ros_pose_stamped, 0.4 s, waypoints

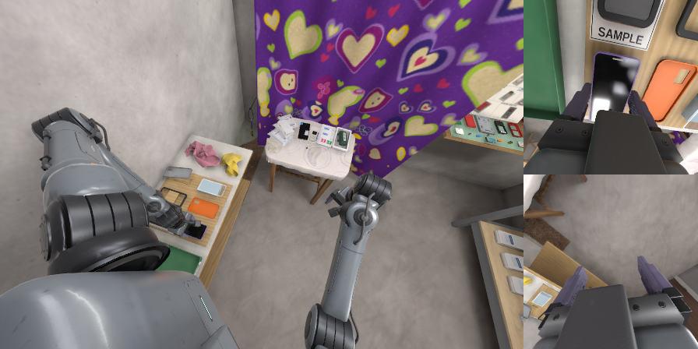R 535 19 286, 0 0 -100, 0 -100 0, 94. L 29 402 52, 0 0 -100, 83 56 0, 70. Base. Camera 200 51 911, 29 37 -88, 79 -61 0
right_pose: {position: {x: 0.5350, y: 0.0189, z: 0.2856}, orientation: {x: -1.000, y: 0.000, z: 0.000, w: 0.000}}
right_gripper: {position: 0.0940}
left_pose: {position: {x: 0.0285, y: 0.4019, z: 0.0516}, orientation: {x: 0.471, y: 0.882, z: 0.000, w: 0.002}}
left_gripper: {position: 0.0697}
base: {forward: 0.0000, left: 0.0000, turn_left: 0.000}

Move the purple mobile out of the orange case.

right_pose: {position: {x: 0.5351, y: 0.0190, z: 0.2856}, orientation: {x: -1.000, y: 0.000, z: 0.000, w: 0.000}}
left_pose: {position: {x: 0.0283, y: 0.4017, z: 0.0494}, orientation: {x: 0.471, y: 0.882, z: -0.001, w: 0.001}}
left_gripper: {position: 0.0670}
base: {forward: -0.0001, left: -0.0001, turn_left: 0.000}
